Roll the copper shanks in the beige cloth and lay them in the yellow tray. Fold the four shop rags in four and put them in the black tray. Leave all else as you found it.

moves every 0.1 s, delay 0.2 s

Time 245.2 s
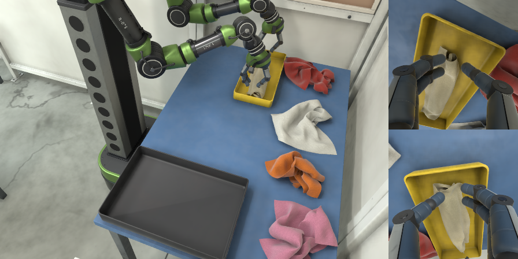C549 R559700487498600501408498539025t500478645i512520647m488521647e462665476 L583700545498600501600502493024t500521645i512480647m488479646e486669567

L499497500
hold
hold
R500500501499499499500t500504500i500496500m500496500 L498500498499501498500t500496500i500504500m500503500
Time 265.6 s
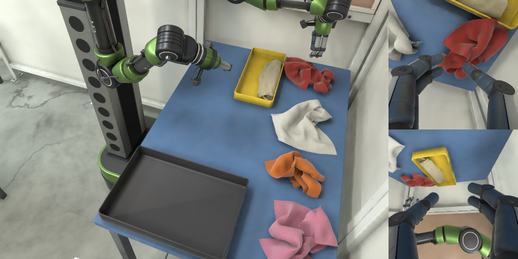C549 R518656456533571562410503544045t500468646i512531647m488531647e430671469 L618677507500600501509499600029t500523645i512477647m488478647e541624532

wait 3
R499502501 L499501502
R499507501e501507499 L499506502e501506500
R499515501e501516499 L499515501e501514500
R499523501e501524499 L498524501e501522500
R500531501e499527501 L499531501e501525500
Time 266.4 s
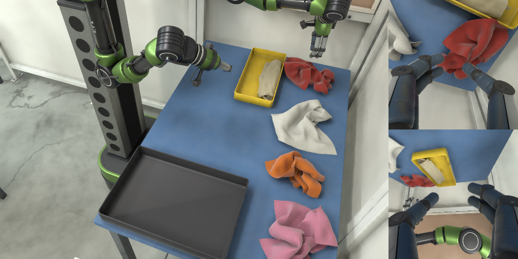C549 R518657456533571562410503544045t500468646i512531647m488531647e429671469 L618678507500600501509499600029t500523645i512477647m488478647e541625532

R500532501e498528501 L499532501e501526500
R499532501e498528501 L499531501e501526500
R499528501e500528500 L499528501e501526500
R499528500e501528499 L499527500e501525499
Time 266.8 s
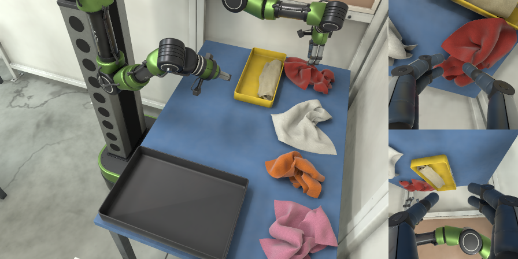C549 R518667456533571563410503544045t500468646i512531647m488531647e429679470 L618688507500600501509499600029t500523645i512477647m488478647e541633532

R499527500e502528499 L499526500e501525499
R499527500e502528499 L499526500e501526499
R499526501e502528498 L499526501e501526500
R499523501e504528497 L499523501e501526500
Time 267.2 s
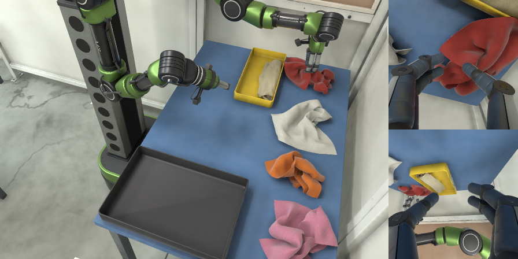C549 R518676456533571563410503544045t500468646i512531647m488531647e429688470 L618697507500600501509499600029t500523645i512477647m488478647e541642532

R499516501e506524496 L499516501e501521500
hold
hold
hold
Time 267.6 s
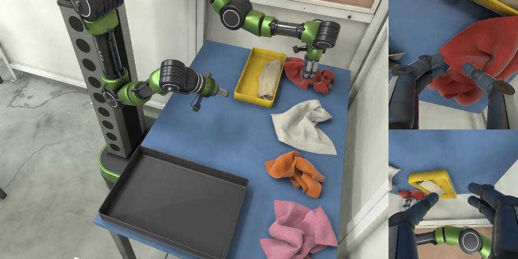C549 R518684456533571562410503544045t500468646i512531647m488531647e429697469 L618705507500600501509499600029t500523645i512477647m488478647e541651532

hold
L498504501
L499508501499500500500
L499514501
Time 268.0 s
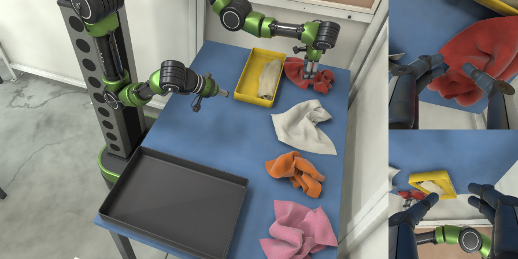C549 R518684456533571562410503544045t500468646i512531647m488531647e430699469 L618705507500600501509499600029t500523645i512477647m488478647e541652532

L499518501498500500500
L499520501498500500500
L499521501498500500500
L499518501498500500500
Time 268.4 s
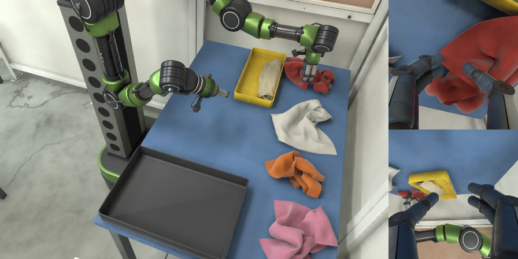C549 R518684456533571562410503544045t500468646i512531647m488531647e430699469 L618710507500600499509501600029t500523645i512477647m488478647e541653532

L499514501
L499508501
L498504501
hold
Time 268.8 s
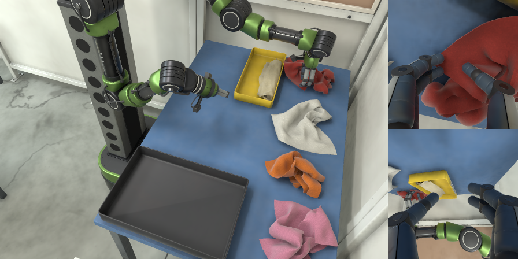C549 R518684456533571562410503544045t500468646i512531647m488531647e430699469 L618716507499600498509502600029t500523645i512477647m488478647e541653533

hold
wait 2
L499500501
L499501501
L499502501
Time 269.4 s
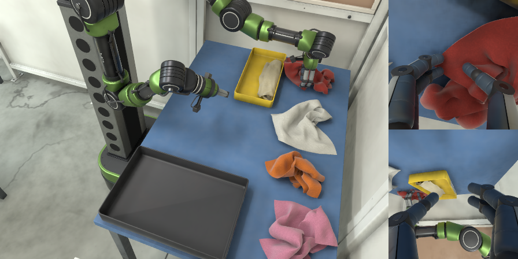C549 R518684456533571562410503544045t500468646i512531647m488531647e430699469 L618716507499600497509503600029t500523645i512477647m488478647e541654533

L499503501
L499503501
L499503500
hold
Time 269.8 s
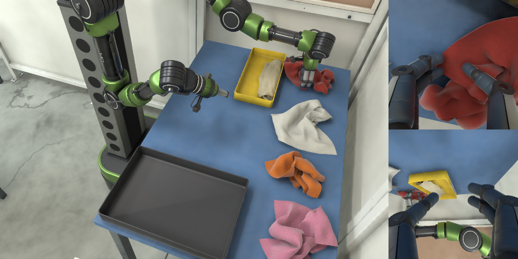C549 R518684456533571562410503544045t500468646i512531647m488531647e430699469 L618717507500600498509502600028t500523645i512477647m488478647e541653533

L499502500
Lt500501501
hold
hold
Lt500496501i500506500m500506500
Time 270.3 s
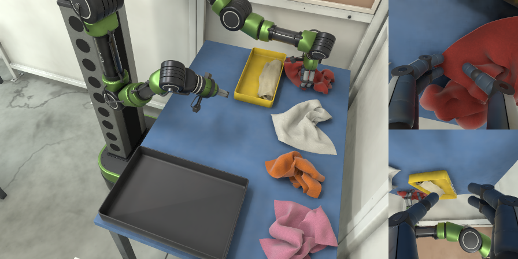C549 R518684456533571563410503544045t500468646i512531647m488531647e430699469 L618717507500600498509502600028t500523645i512477647m488478647e541653532

Lt500495500
Lt500495500i500506500m500506500
L498502501t500495500i500506500m500506500
Lt500495500i500506500m500506500
Lt500495500i500506499m500506499
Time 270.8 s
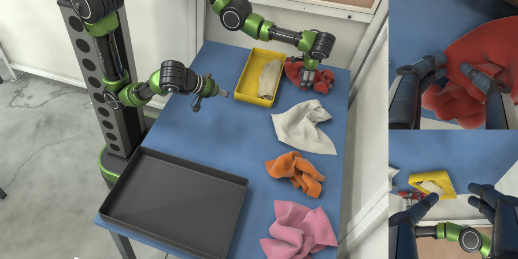C549 R518684456533571562410503544045t500468646i512531647m488531647e430699469 L618717507500600498509502600018t500518645i512483647m488484647e541653532

Lt500495500i500507499m500506499
Lt500496500i500506499m500506499
Lt500496500i500505500m500505500
Lt500496500i500505500m500504500
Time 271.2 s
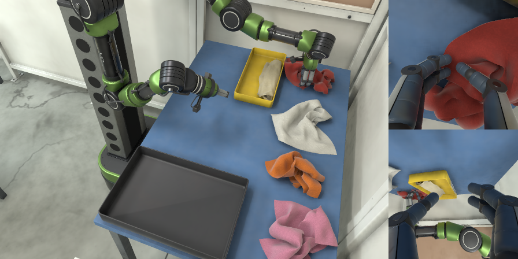C549 R518684456533571562410503544045t500468646i512531647m488531647e430699469 L618717507500600498509502600005t500512645i512490647m488491646e541653533

Li500505500m500504500
Lt500496501i500505500m500505500
Lt500496501i500505500
Lt500496500m500504500
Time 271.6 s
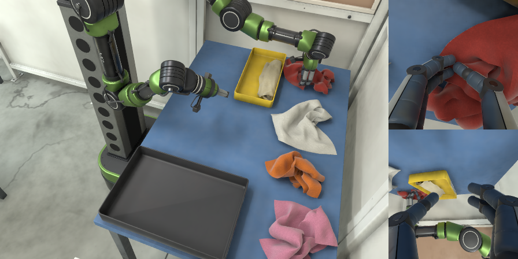C549 R518684456533571562410503544045t500468646i512531647m488531647e430699469 L618717507500600498509502600000t500508645i512496647m488495646e541653533

Lt500494500
Lt500491496i500508496m500507497
Lt500483491i500515493m500514493
Lt500477486i500520489m500520489
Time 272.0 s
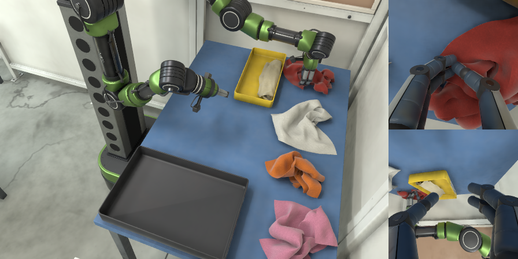C549 R518684456533571562410503544045t500468646i512531647m488531647e430699469 L618717507500600498509502600000t500505646i512497648m488497648e541653533

Lt500479487
hold
Lm500517491
hold
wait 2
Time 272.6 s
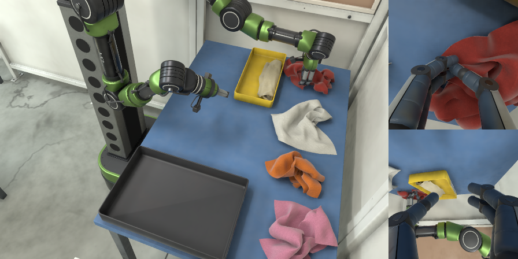C549 R518684456533571562410503544045t500468646i512531647m488531647e430699469 L618717507500600497509503600000t500502644i512500646m488500646e541653533

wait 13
L499495502
L499489502
L499480503
L498474503500502499500
L497471504500505499500
L496471504500509498500
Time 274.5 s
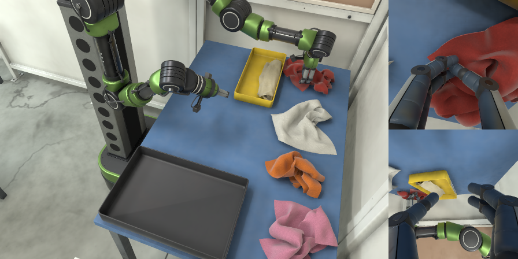C549 R518684456533571563410503544045t500468646i512531647m488531647e430699469 L618715507500600497509503600000t500502644i512500646m488500646e541654533

L496471504500511498500t500503501i500496500m500496500
L495472505500512498500t500504501
L495473505500512498500i500496500m500496500
L495473505501512497500t500500499i500499500m500499500
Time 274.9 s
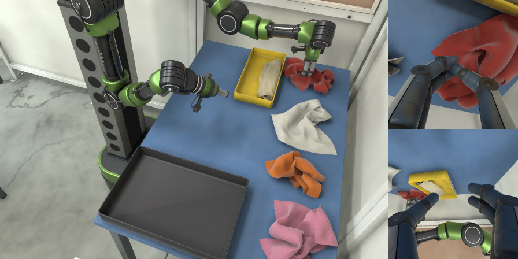C549 R518684456533571562410503544045t500468646i512531647m488531647e430699469 L617705508501600497517502598000t500503644i512499647m488499647e538658534

L495473504501513497500t500499499i500501499m500501499
L495473504501513497500t500498499i500502499m500502499
L495473505500513498500
L495473505500512498500
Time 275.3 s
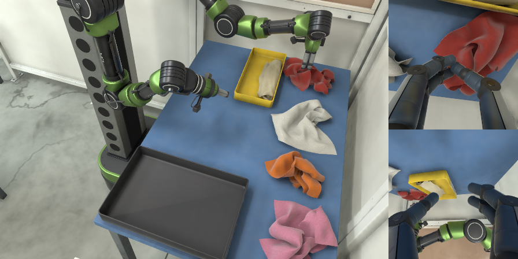C549 R518684456533571563410503544045t500468646i512531647m488531647e430699469 L616696509504600497531501595000t500504644i512496646m488496646e535662535

L495473505500512497500t500499500
L495474504501512497500
L496478503501510498500
L497482503500508498500
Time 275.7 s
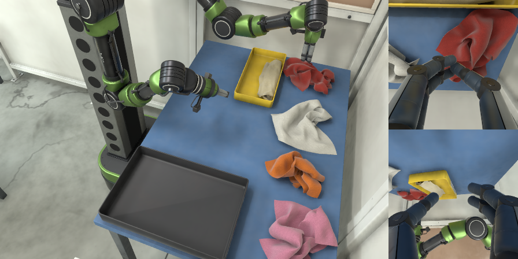C549 R518684456533571563410503544045t500468646i512531647m488531647e430699469 L615688511506600497544500590000t500504644i512496646m488496646e534665536

L498489502500505499500
L499494502
Lm500501500
hold
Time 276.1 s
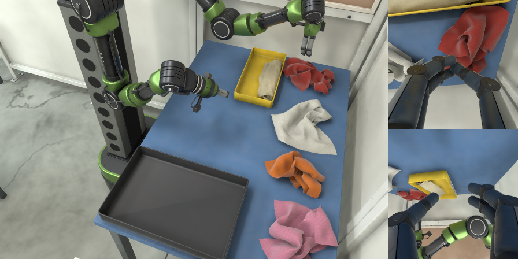C549 R518684456533571563410503544045t500468646i512531647m488531647e430699469 L614682512508600496553499585000t500504644i512496646m488496646e533666536

hold
L499502500500498500500i500501500
L500505500500497501500t500508501i500493501m500493501
L500510499500494501500t500518502i500482502m500478502
L501514499500492502500t500528502i500470501m500473501
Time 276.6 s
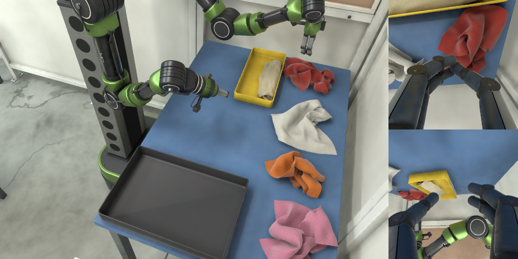C549 R518684456533571562410503544045t500468646i512531647m488531647e430699469 L614681512508600497553499585000t500504644i512496646m488496646e533665536

L501517498500490502500t500523500i500476500m500480500
L501517498500490502500t500518499i500483499m500484499
L501517498500490502500t500509499
L501517498500490502500m500494499
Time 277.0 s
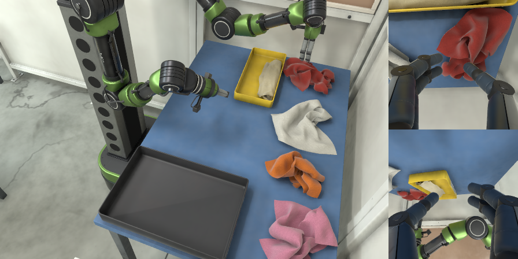C549 R518684456533571562410503544045t500468646i512531647m488531647e430699469 L615686511506600497546499589039t500529646i512472648m488473648e534665536

L501518498500490502500t500501500
L501518499500490502500
L501518499499490502500
L501517499499490502500
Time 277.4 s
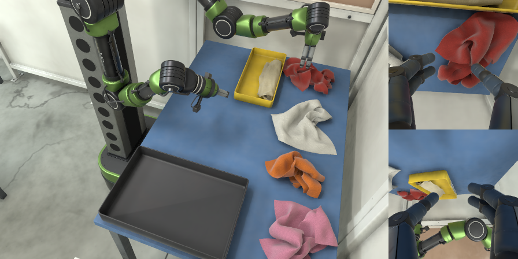C549 R518684456533571562410503544045t500468646i512531647m488531647e430699469 L615692510504600498536500593056t500537645i512464647m488464647e535663535

L501518498500490502500
L501518499500490502500
L501519499500490502500
L500520499500490502500
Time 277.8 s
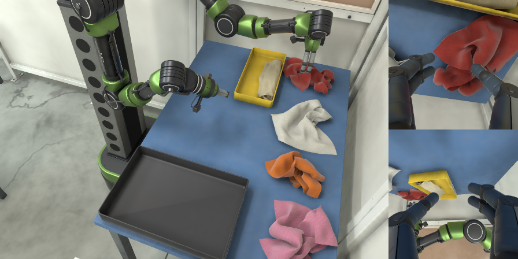C549 R518684456533571562410503544045t500468646i512531647m488531647e430699469 L616698510502600498525501597057t500537645i512464647m488464647e536661535

L500522499500491501500
L500523500500492500500
L500523500499493500500
L499524500499493500500
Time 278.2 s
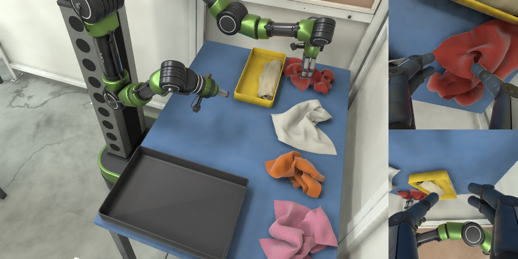C549 R518684456533571562410503544045t500468646i512531647m488531647e430699469 L616705509500600499514501599057t500537645i512464647m488464647e538658534

L499521500499494500500
L499517500500496500500
L499510501
L499505501500499500500
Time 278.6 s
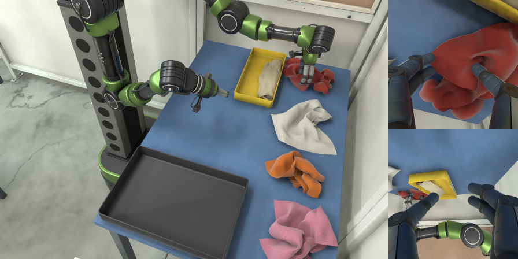C549 R518684456533571562410503544045t500468646i512531647m488531647e430699469 L616712509500600498506502600057t500537645i512464647m488464647e539657534

hold
hold
hold
hold
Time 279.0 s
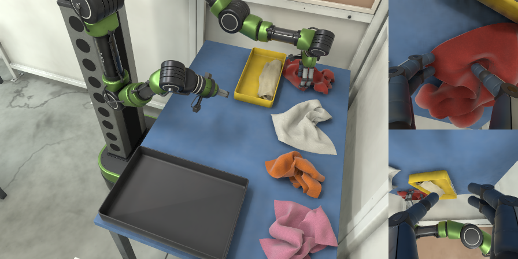C549 R518684456533571562410503544045t500468646i512531647m488531647e430699469 L616715509500600498504502600057t500537645i512464647m488464647e540656534

L499501500
L499502500
L499504500
L498504501
L498505501
L499505501
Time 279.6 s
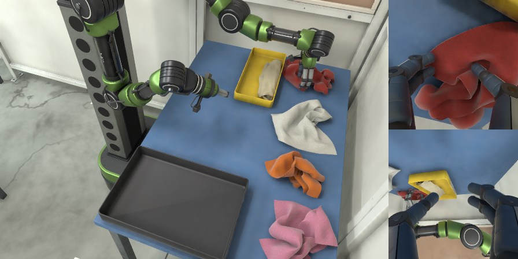C549 R518684456533571562410503544045t500468646i512531647m488531647e430699469 L616716509500600498504502600057t500537645i512464647m488464647e540656534

L499506501
L499505501
hold
hold
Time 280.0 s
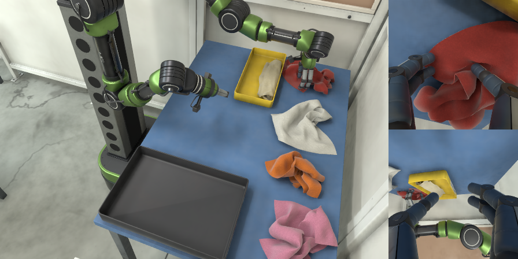C549 R518684456533571562410503544045t500468646i512531647m488531647e430699469 L616717509500600498504502600056t500537645i512464647m488464647e540655534

Lt500492501i500509500m500508500
Lt500488501i500512500m500512500
L498504501t500488500i500512500m500512500
L498504500t500488500i500512500m500512500
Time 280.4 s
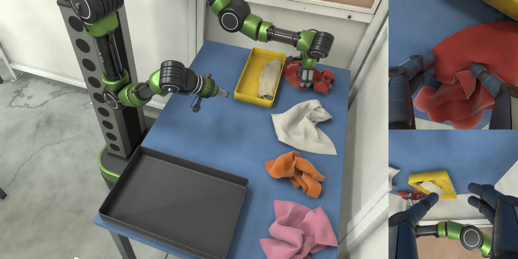C549 R518684456533571563410503544045t500468646i512531647m488531647e430699469 L617717509500600499504501600051t500535646i512467647m488467647e540655533

Lt500494499i500505499m500504499
Lt500486496i500511497m500510497
Lt500479492i500517494m500516495
Lt500480492i500516494m500516495
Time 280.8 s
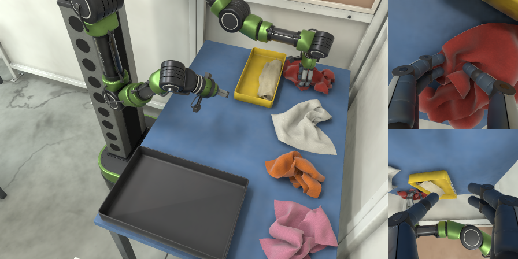C549 R518684456533571562410503544045t500468646i512531647m488531647e430699469 L616717509500600499504501600027t500523645i512479647m488479646e540655533

Lt500487495i500512496m500512496
L499500501t500497501i500504500m500505500
L499501501t500503503i500498502m500501501
L499503501t500504504i500497503m500500502
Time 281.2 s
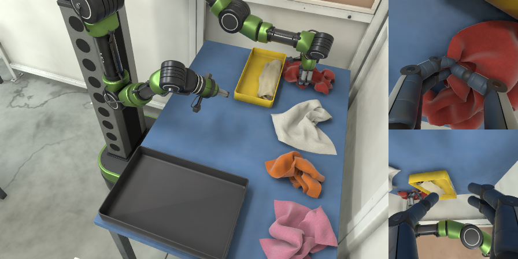C549 R518684456533571562410503544045t500468646i512531647m488531647e430699469 L616718509500600498504502600000t500505638i512495641m488491643e540656534

Lt500505504i500497503m500499502
Lt500506504i500497503m500498502
Li500497502
hold
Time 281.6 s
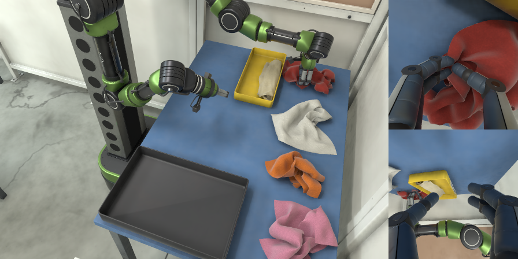C549 R518684456533571562410503544045t500468646i512531647m488531647e430699469 L616718509500600498504502600000t500507642i512493644m488492644e540655534

hold
L498504501t500505503i500497502m500497502
hold
hold
Lm500498501
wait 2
Lt500499500i500501500m500502500
L498504502t500493497i500507498m500508498
Lt500486493i500512495m500513495
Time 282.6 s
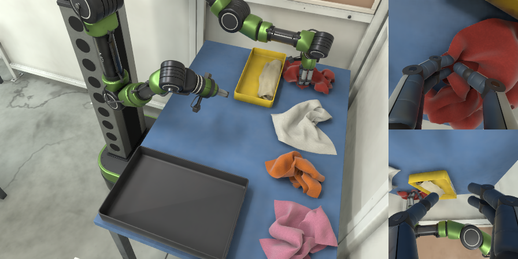C549 R518684456533571562410503544045t500468646i512531647m488531647e430699469 L617717509500600498504502600000t500509643i512492645m488490645e540655534

L498503502t500485492i500513494m500514494
hold
hold
hold
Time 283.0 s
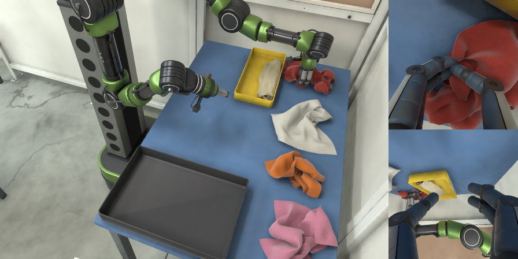C549 R518684456533571562410503544045t500468646i512531647m488531647e430699469 L616718509500600498504502600000t500504641i512498643m488494644e540655534

L498503501m500511495
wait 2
L499498501500501500500
L498496502500503500500
L498491503500505500500
L498486503500506500500
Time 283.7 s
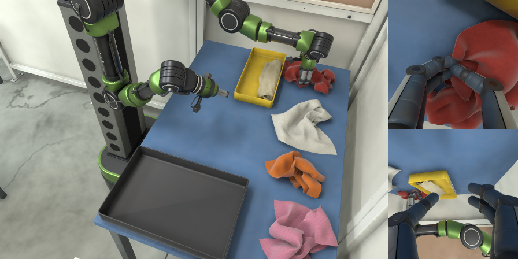C549 R518684456533571562410503544045t500468646i512531647m488531647e430699469 L616718509500600498504502600000t500503641i512498643m488496644e540656534

L498483503500507500500
L498481503500507500500t500489494
L498481503500508500500
L498482503501508500500
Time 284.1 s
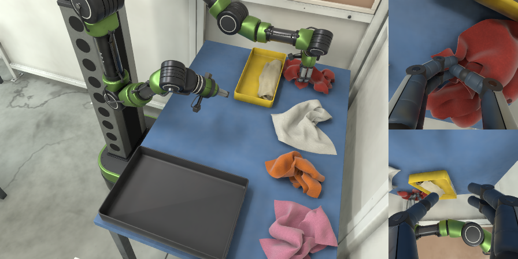C549 R518684456533571562410503544045t500468646i512531647m488531647e430699469 L616714509500600498510502599000t500502641i512498643m488497643e538658535

L498484503501507500500i500510495
L498488502t500505505i500499503m500499503
Li500498503
Lt500503504
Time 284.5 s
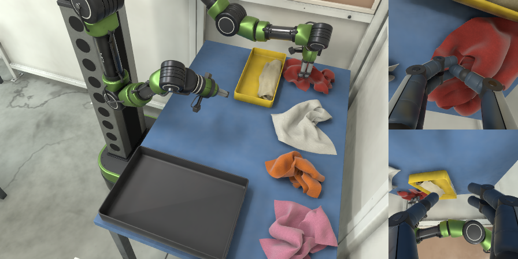C549 R518684456533571562410503544045t500468646i512531647m488531647e430699469 L616709510500600498519502598000t500502641i512498643m488497643e537660535

Lt500498499i500502499m500502499
Lt500496498i500504498m500504498
L499499500500502500500t500501499i500500499m500499499
L498499499500506500500t500513501i500487501m500487501
L497499498500511500500t500522502i500481501m500481501
